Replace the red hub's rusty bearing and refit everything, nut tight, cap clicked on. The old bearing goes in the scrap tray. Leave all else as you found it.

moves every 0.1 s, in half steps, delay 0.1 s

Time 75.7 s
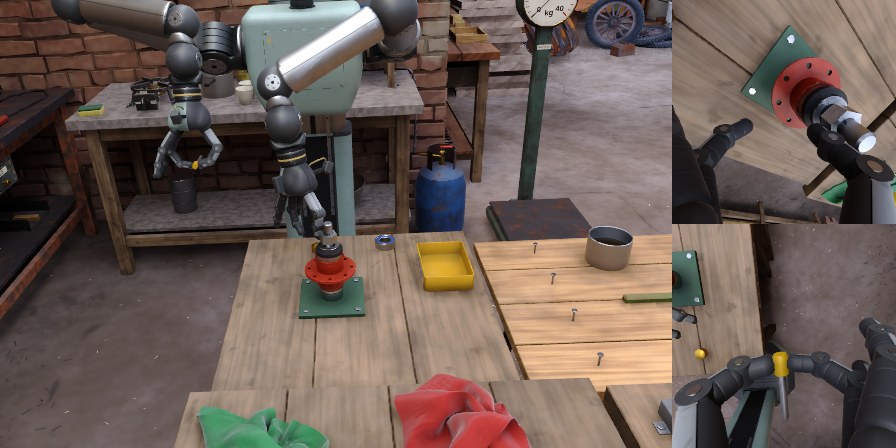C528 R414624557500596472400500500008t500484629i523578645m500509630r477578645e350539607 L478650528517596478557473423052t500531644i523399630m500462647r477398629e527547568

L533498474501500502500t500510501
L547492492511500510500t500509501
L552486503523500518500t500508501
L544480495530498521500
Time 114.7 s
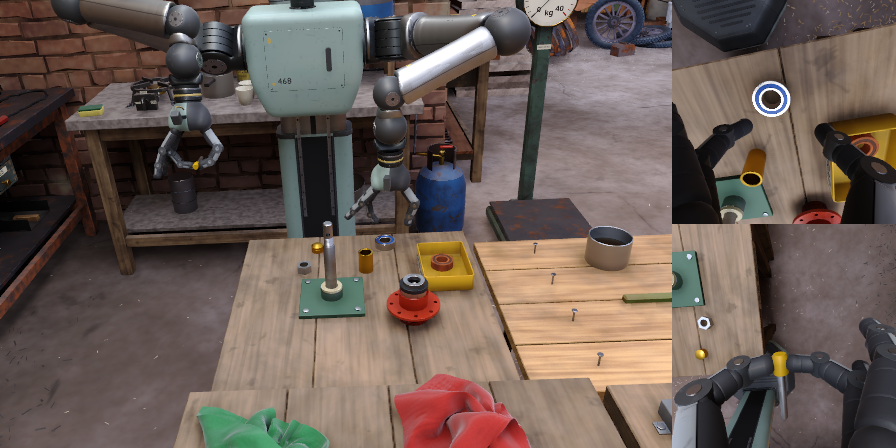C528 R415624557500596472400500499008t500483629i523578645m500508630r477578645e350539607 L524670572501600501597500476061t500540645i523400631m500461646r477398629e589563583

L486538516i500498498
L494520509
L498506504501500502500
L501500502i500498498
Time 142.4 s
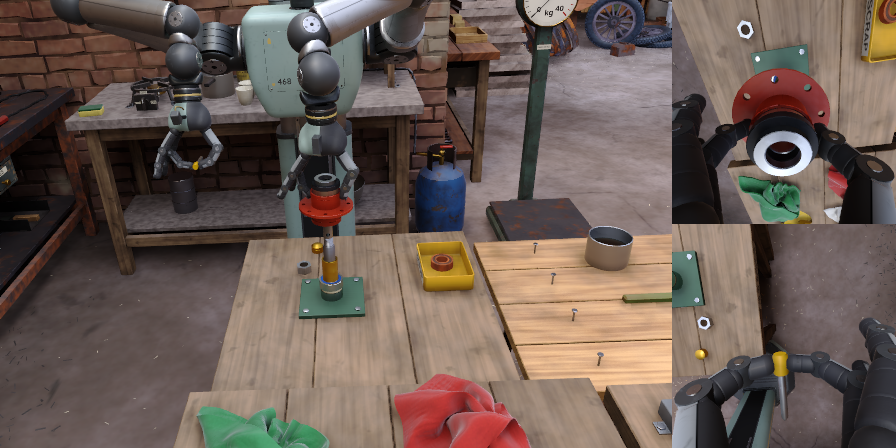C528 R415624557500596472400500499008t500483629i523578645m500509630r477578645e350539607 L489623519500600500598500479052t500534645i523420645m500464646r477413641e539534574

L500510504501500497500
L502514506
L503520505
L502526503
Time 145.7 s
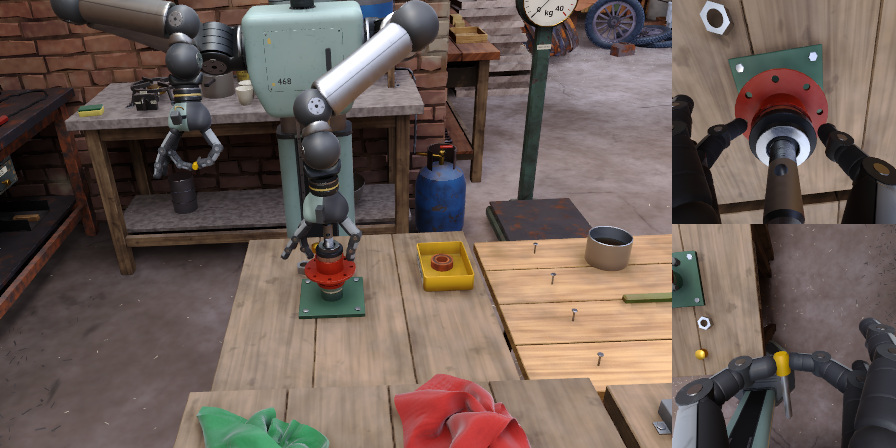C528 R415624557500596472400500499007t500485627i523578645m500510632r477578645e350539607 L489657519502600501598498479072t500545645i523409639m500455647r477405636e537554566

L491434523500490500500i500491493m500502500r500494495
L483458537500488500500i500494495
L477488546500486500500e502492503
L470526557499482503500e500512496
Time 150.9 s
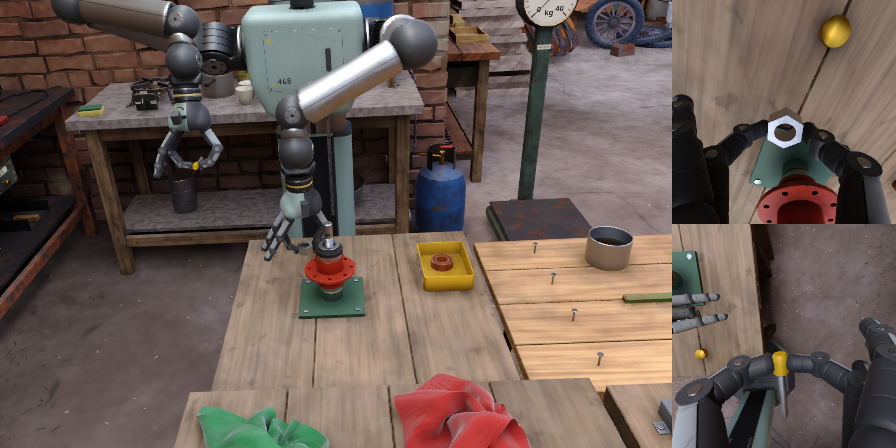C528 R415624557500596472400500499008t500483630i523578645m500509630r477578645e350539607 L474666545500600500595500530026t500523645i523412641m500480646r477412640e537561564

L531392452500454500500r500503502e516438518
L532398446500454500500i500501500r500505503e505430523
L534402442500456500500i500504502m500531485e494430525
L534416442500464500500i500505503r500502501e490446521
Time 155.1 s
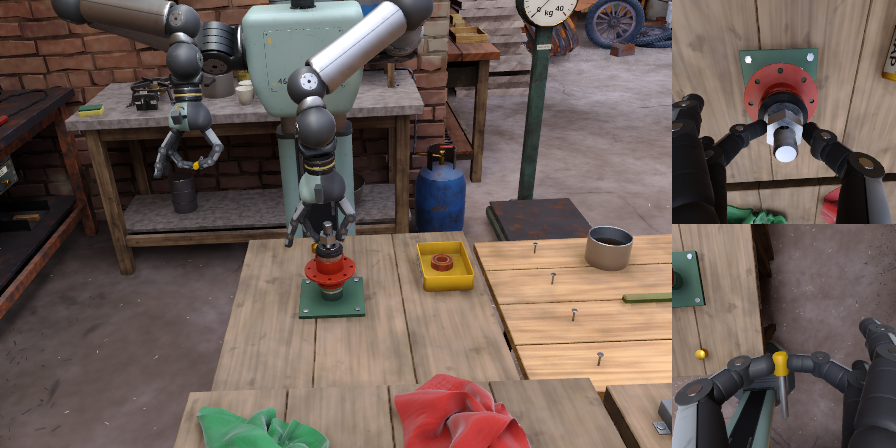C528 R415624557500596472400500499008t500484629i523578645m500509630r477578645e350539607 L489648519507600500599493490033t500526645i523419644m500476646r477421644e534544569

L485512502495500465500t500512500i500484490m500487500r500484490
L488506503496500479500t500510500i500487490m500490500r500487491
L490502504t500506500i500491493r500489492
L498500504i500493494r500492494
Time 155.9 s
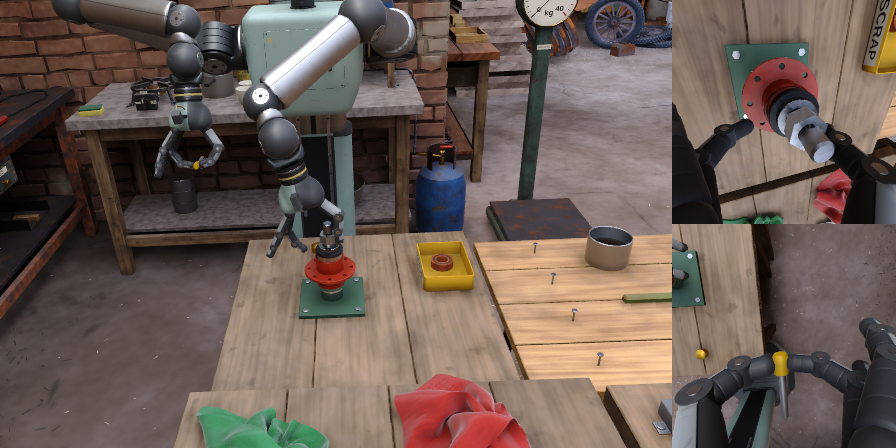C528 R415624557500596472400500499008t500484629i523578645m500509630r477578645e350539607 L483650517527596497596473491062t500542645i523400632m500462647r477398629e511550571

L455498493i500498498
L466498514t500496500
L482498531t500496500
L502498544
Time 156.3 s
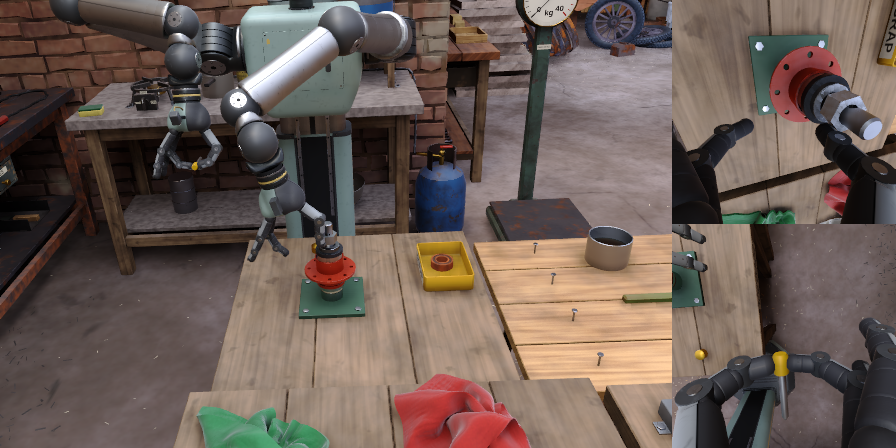C528 R415624557500596472400500499008t500484629i523578645m500509630r477578645e350539607 L474651515527596497596472490060t500540645i523398629m500462647r477398629e501556572

L520500554
L538500549t500504501
L548500534t500508501
L549500509t500511501
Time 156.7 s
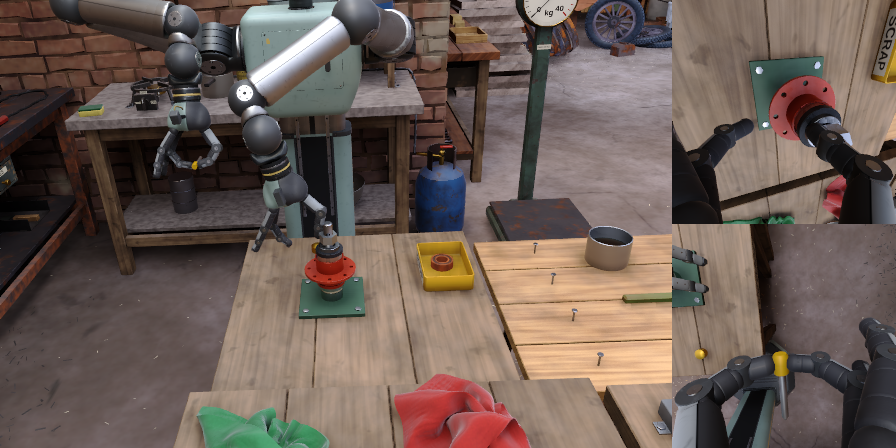C528 R415624557500596472400500499008t500484629i523578645m500509630r477578645e350539607 L477650525528596497596472490051t500531644i523398629m500462647r477398629e508551571

L545500488t500512501
L526498469t500511501
L506498458t500508500
L486498456
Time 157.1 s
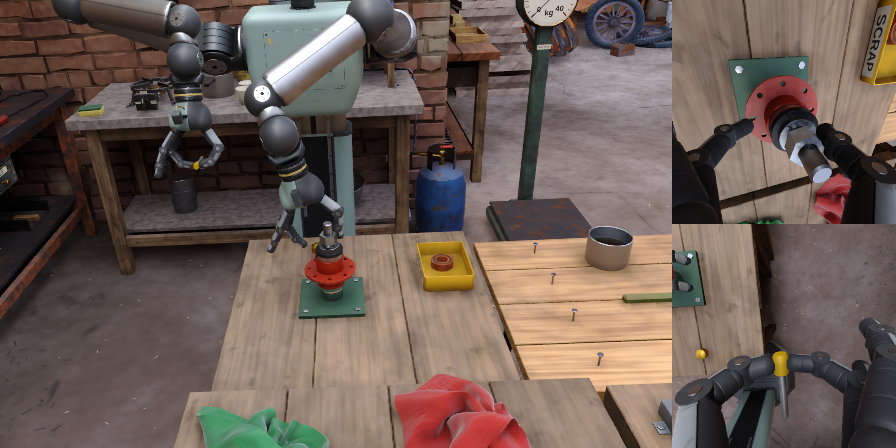C528 R415624557500596472400500499008t500484629i523578645m500509630r477578645e350539607 L484651522527596498596472491063t500543645i523398629m500462647r477398629e515550570

L473500461t500501500
L462498474t500497500
L461498491t500494500
L468498513t500492500
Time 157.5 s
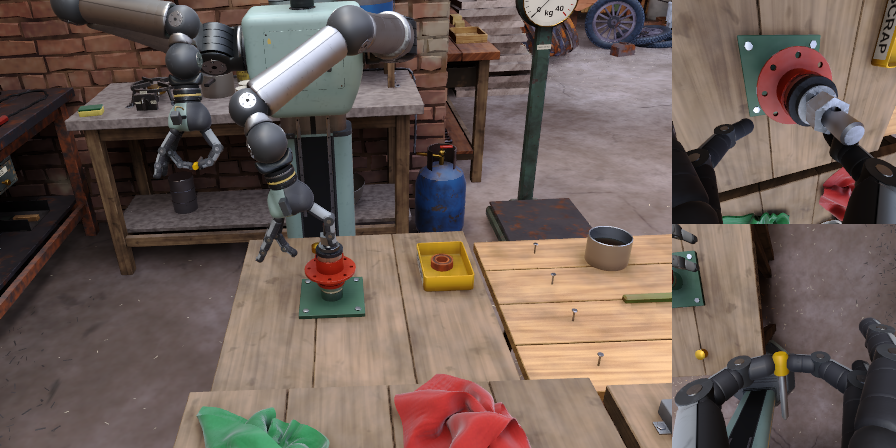C528 R415624557500596472400500499008t500484629i523578645m500509630r477578645e350539607 L478651514528596498596472491069t500548645i523398629m500462647r477398629e505556571

L480498532t500491500
L500500545t500491500
L518502555t500494500
L537498547
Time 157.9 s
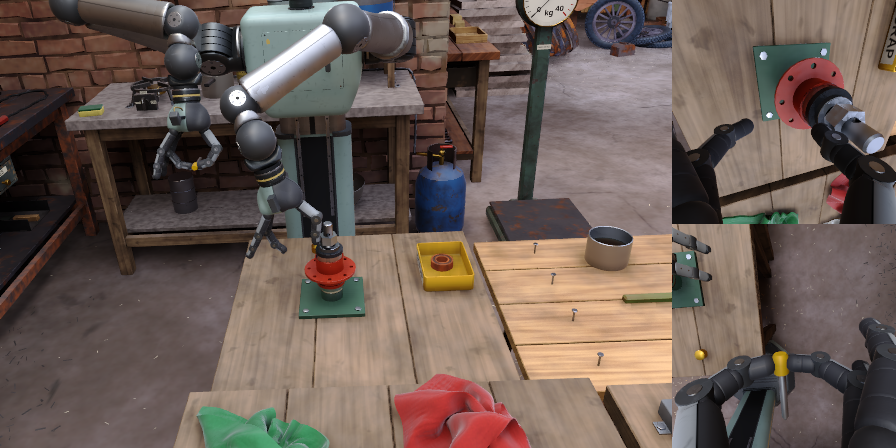C528 R414624557500596472400500499008t500484629i523578645m500509630r477578645e350539607 L473651520528596497595472489055t500535644i523398629m500462647r477398629e503555571

L548498534t500504501
L549500509t500508501e538486492
L543500489t500511501
L526500469t500511501
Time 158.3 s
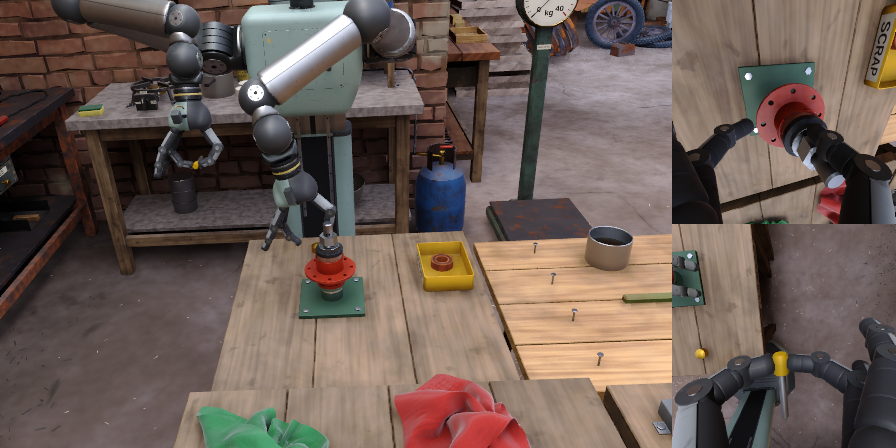C528 R415624557500596472400500499008t500484629i523578645m500509630r477578645e350539607 L482651526528596497596472491053t500533645i523398629m500462647r477398629e514550570

L508500457t500509500
L487498454t500505500
L471498459
L461498475t500498500
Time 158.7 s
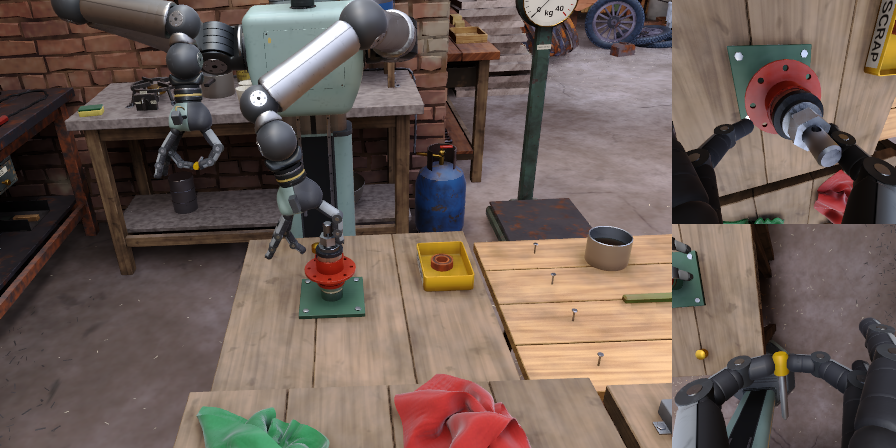C528 R415624557500596472400500499008t500484629i523578645m500509630r477578645e350539607 L482651517527596498596472491067t500546645i523398629m500462647r477398629e511553569

L460498493t500495500
L468498513t500493500
L482498531t500492499
L500500545t500493499
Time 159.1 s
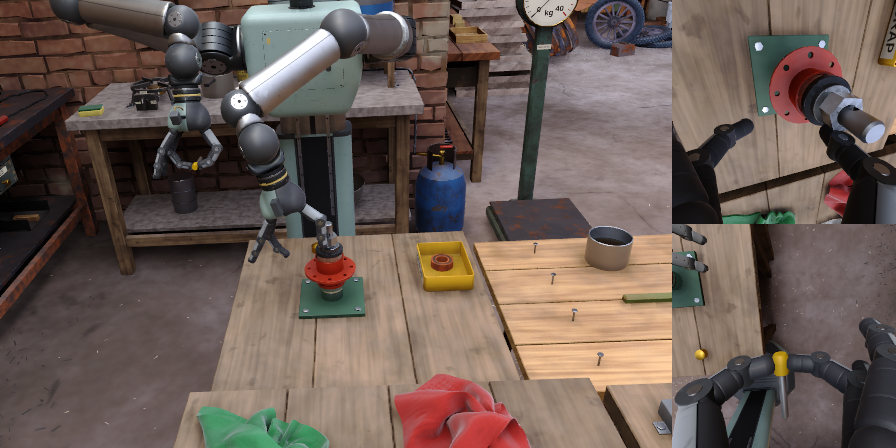C528 R415624557500596472400500499008t500484629i523578645m500509630r477578645e350539607 L474651515527596497596472490064t500543645i523398629m500462647r477398629e501557571

L518502555t500496499
L537498547
L548498531t500505501
L549500509t500509502
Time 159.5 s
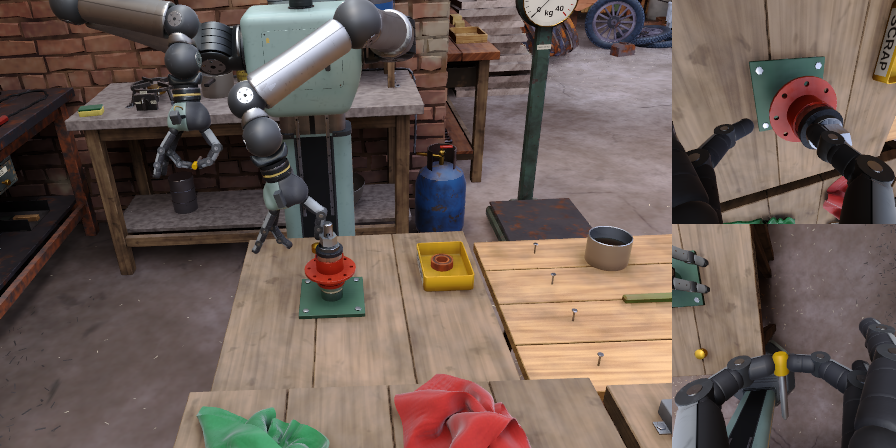C528 R415624558500596472400500499008t500484629i523578645m500509630r477578645e350539607 L477651525528596497596472490051t500531643i523398629m500462647r477398629e509552570

L543500489t500511502
L526500469t500511502e498502501
L508498457t500508501
L486498456t500505500
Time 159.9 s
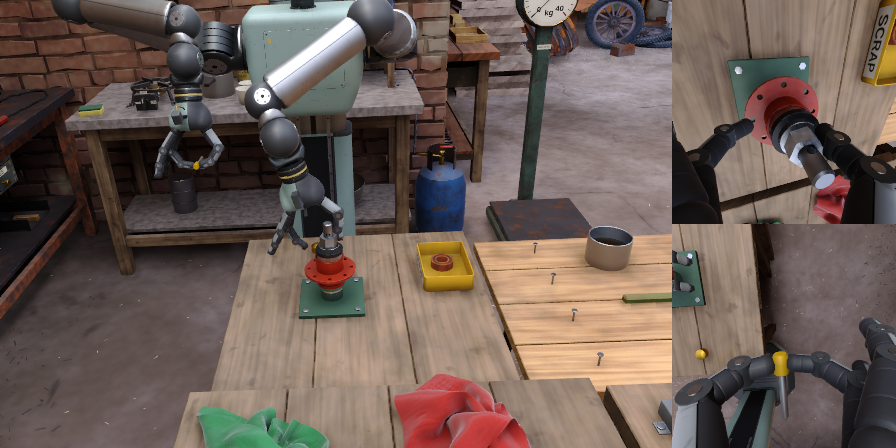C528 R415624557500596472400500499008t500484629i523578645m500509630r477578645e350539607 L484652522528596498596472491062t500542645i523398629m500462647r477398629e515551569

L473498461t500501500
L462498474t500497500
L461498487t500494500
L477498491t500493500
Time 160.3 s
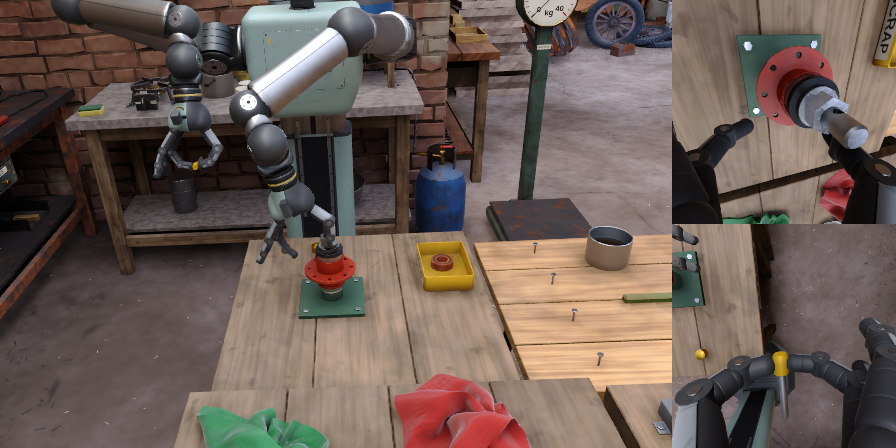C528 R415624557500596472400500499008t500484629i523578645m500509630r477578645e350539607 L478652514527596498596472491068t500547645i523398629m500462647r477398629e505556570

L501498490t500492499
L535498495
L559498507499500503500t500498500
L562494530501500516500
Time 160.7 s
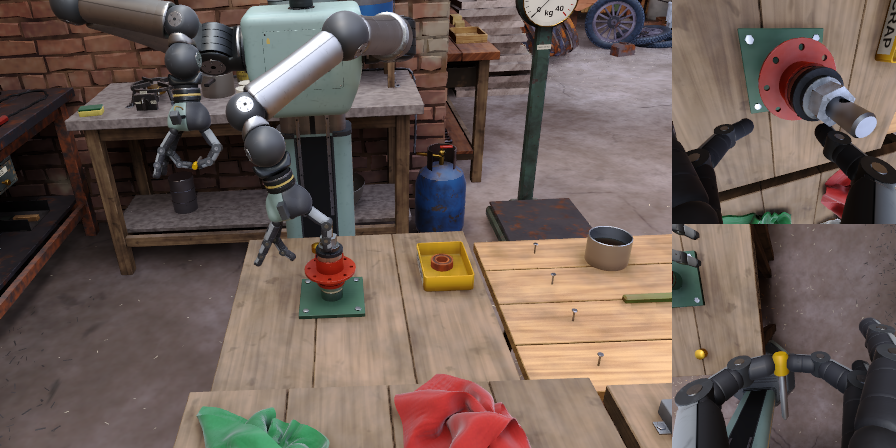C528 R415624557500596472400500499008t500484629i523578645m500509630r477578645e350539607 L480652513527596497596472491060t500540645i523398629m500462647r477398629e503558571

L546488546502500529500
L530478536505500537500
L520476516505500535500
L511482502502500522500
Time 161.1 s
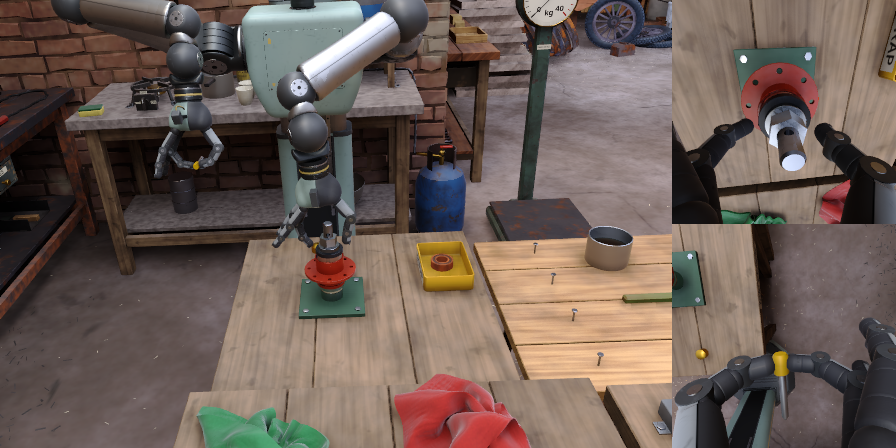C528 R415624557500596472400500499008t500484629i523578645m500509630r477578645e350539607 L488649519507600499599493490060t500540645i523398629m500462647r477398629e532550567

hold
L499498503501500502500
hold
hold
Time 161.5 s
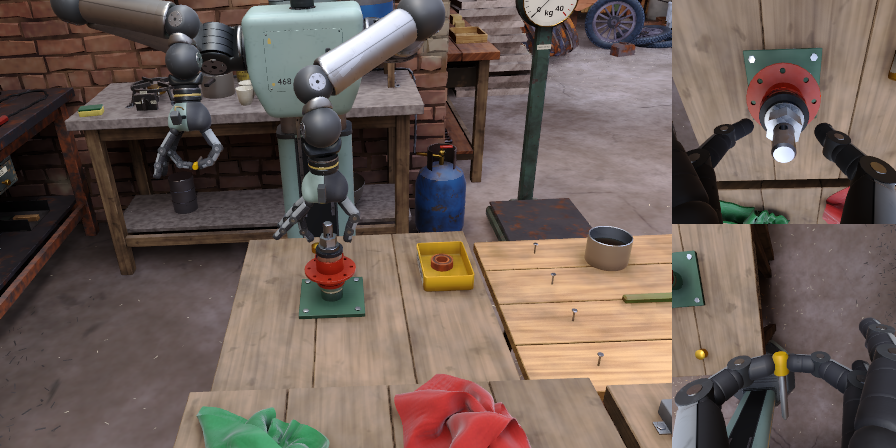C528 R415624557500596472400500499008t500484629i523578645m500509630r477578645e350539607 L489648519500600500599500490060t500540645i523398629m500462647r477398629e540549567

hold
L504500502
Rt500510493m500487494 L504500502
hold
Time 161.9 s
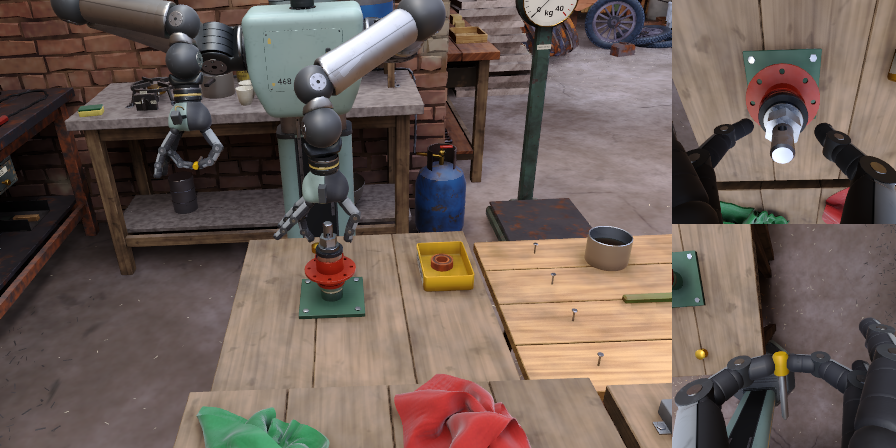C528 R415624557500596472400500499008t500484629i523578645m500509630r477578645e350539607 L489648519500600500600500490060t500540645i523398629m500462647r477398629e540549567

hold
L503502501500464500500t500498500m500502500e498508497
Rm500485491 L503504501500428500500t500495500m500505500
L502504503500416500500
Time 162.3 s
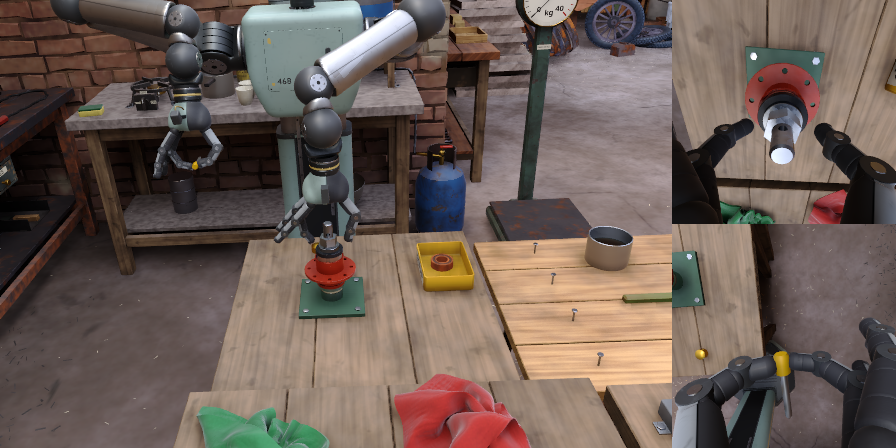C528 R415624557500596472400500499008t500485627i523578645m500510632r477578645e350539607 L489648519500600500600500508059t500539645i523398629m500463647r477398629e541550567

L502502503500416500500t500495500m500505500
L503498501500414500500t500495500m500505500e502518496
Rt500508496m500484490 L502498503500422500500t500495500m500505500e497504499
L500498504500452500500t500495500m500505500
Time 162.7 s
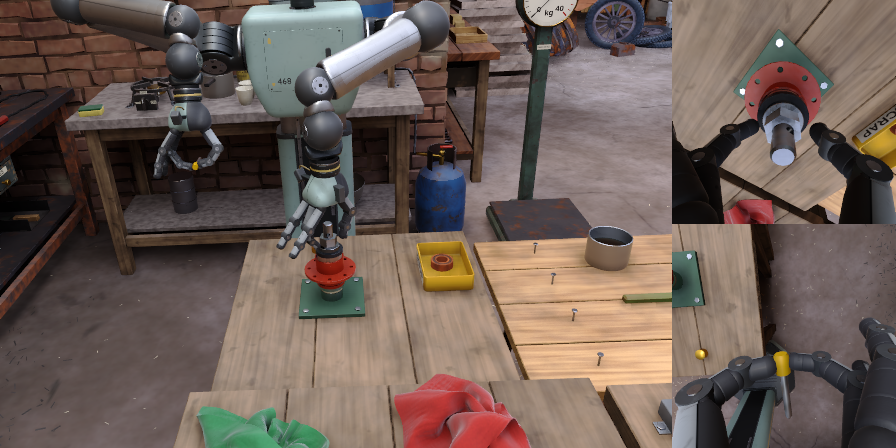C528 R415624557500596472400500499008t500485627i523578645m500510632r477578645e350539607 L489649519500600500576500566048t500534645i523398629m500469647r477398629e542555566

L502498503500482500500t500494500m500505500e493496500
Lt500494500m500505500
L501498502t500494500m500505500
Lt500494500m500505500
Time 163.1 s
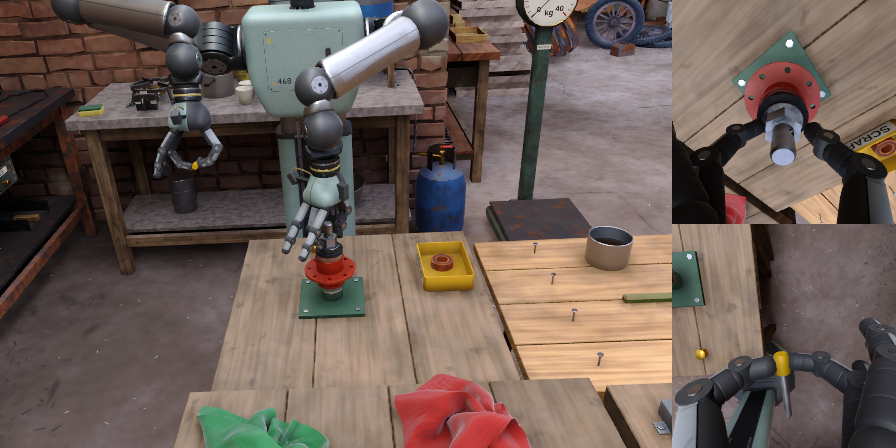C528 R415624557500596472400500499008t500485627i523578645m500510632r477578645e350539607 L489649519500600501565500576037t500528645i523398629m500474647r477398629e542554566

Rm500484489 Lt500494500m500505500
Lt500494500m500505500
Lt500499500m500501500
Lt500484494i500503502m500524490r500501501
Lt500470485i500506505m500544474r500504504
Lt500460476i500506505m500554459r500507506
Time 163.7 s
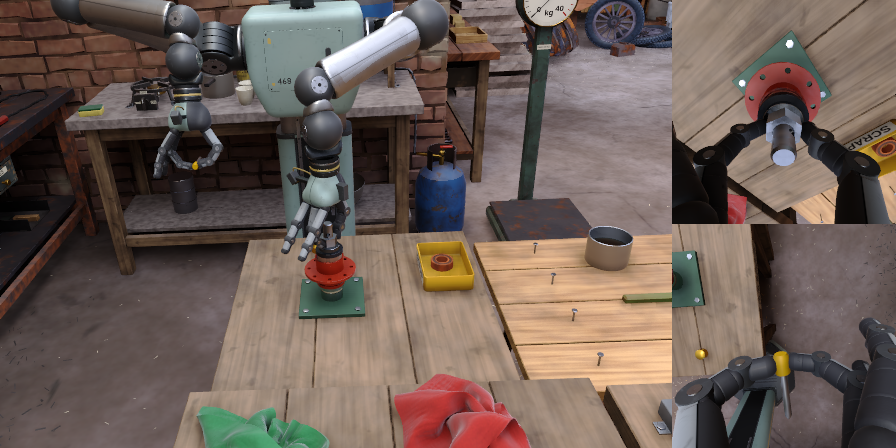C528 R415624557500596472400500499007t500485627i523578645m500510632r477578645e350539607 L489649519500600501565500576028t500523645i523398630m500478647r477398630e542554566

Rt500508497m500483488 Lt500462477i500506505r500508506
Lt500461477i500506505m500554460r500507505
Lt500462477i500507505r500506505
Li500507504r500507504
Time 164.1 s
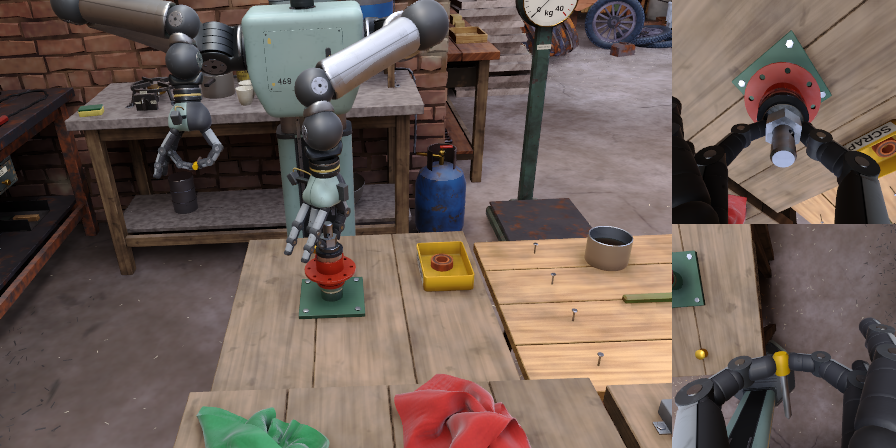C528 R415624557500596472400500499007t500485628i523578645m500510632r477578645e350539607 L489649519500600501565500576025t500521644i523405636m500479646r477406636e542554566

Li500507504r500507504
Li500507504r500506504
Li500507504r500507504
L501494502i500507504r500507503
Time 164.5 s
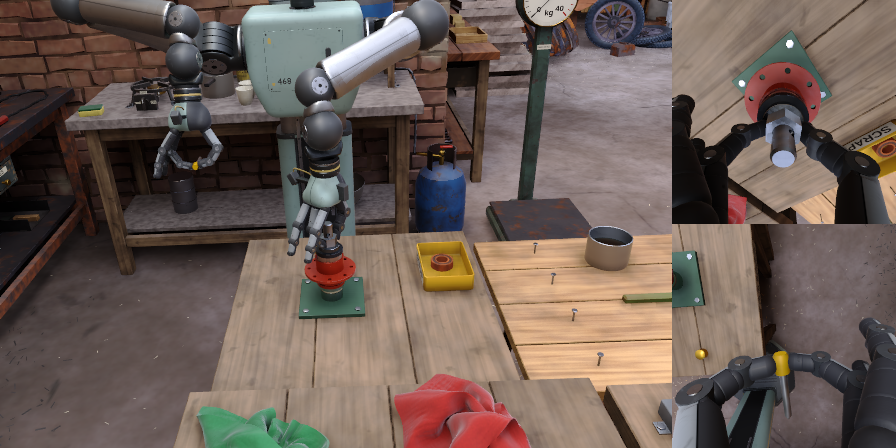C528 R415624557500596472400500499007t500485628i523578645m500510632r477578645e350539607 L489649519500600500565500576025t500521644i523413641m500479646r477413641e542554566

Li500506503r500503502
Lr500503501
Lr500503501
Li500502501r500502500
Lr500502501
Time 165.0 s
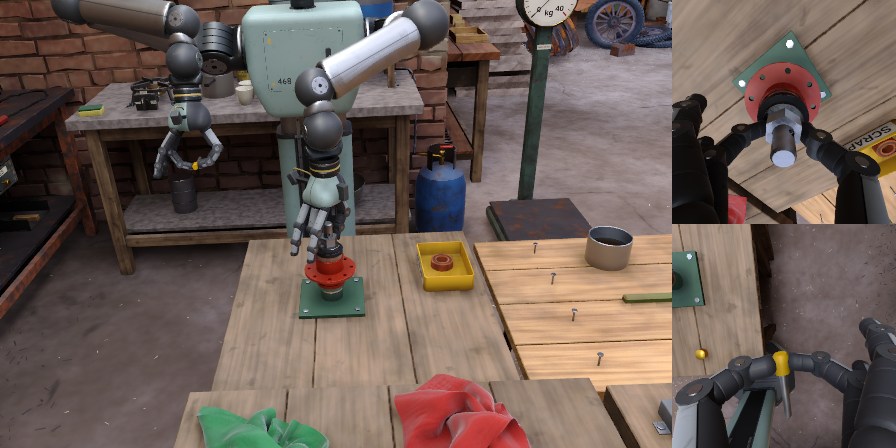C528 R415624557500596472400500499007t500485628i523578645m500510632r477578645e350539607 L489649519500600500565500576025t500521644i523421645m500479646r477421645e542554566

Rt500507497m500483487 L501494502500522500500
L501494502500564500500
L501494502500594500500
L501494502500602500500e481472507
